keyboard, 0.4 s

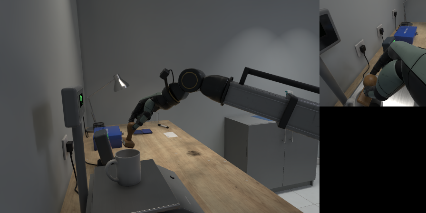R -90 159 662, -62 74 -28, -46 -5 89, 13, tips 15 27 124, 15 65 125, 7 45 63, -10 42 56. Camera 449, -1 16 99, 100 3 0

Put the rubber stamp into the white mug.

> a1 f6 s4 x13
